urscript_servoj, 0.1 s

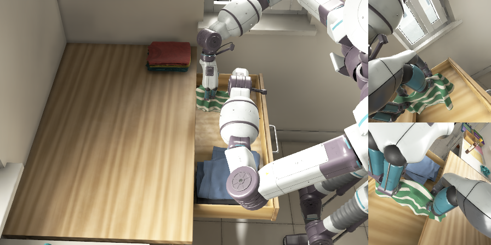R joints 97 76 -97 110 101 -57 -59, 544 -383 231, -1 -22 -98, 7 97 -22, 0, tips 22 51 151, 28 72 154, 5 71 154. L joints 78 7 -86 105 57 -45 2, 419 -376 257, -2 -27 -96, 6 96 -27, 0, tips 23 -51 152, 30 -71 154, 6 -68 153. Torso joints 495. Base. Camera 682 1061 1618, -1 -67 -74, -100 1 1
servoj([1.6947, 1.3217, -1.6967, 1.9169, 1.7668, -0.9982, -1.0377]) # right
rq_move(255) # right
set_thumb([0.022, 0.051, 0.151]) # right
set_index([0.028, 0.072, 0.154]) # right
set_middle([0.005, 0.071, 0.154]) # right
servoj([1.3656, 0.1256, -1.5047, 1.8366, 0.9947, -0.7780, 0.0366]) # left
rq_move(255) # left
set_thumb([0.023, -0.051, 0.152]) # left
set_index([0.030, -0.071, 0.154]) # left
set_middle([0.006, -0.068, 0.153]) # left
set_torso([0.495])
set_base([0.000, 0.000, 0.0000])

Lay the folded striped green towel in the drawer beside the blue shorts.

servoj([1.6765, 1.3432, -1.7006, 1.9021, 1.7666, -1.0013, -1.0745]) # right
set_thumb([0.025, 0.076, 0.140]) # right
set_index([0.029, 0.050, 0.145]) # right
set_middle([0.007, 0.063, 0.150]) # right
servoj([1.3437, 0.0872, -1.5198, 1.7994, 0.9596, -0.7494, 0.0459]) # left
set_thumb([0.025, -0.078, 0.140]) # left
set_index([0.029, -0.051, 0.146]) # left
set_middle([0.006, -0.061, 0.150]) # left
set_base([0.000, 0.000, -0.0001])
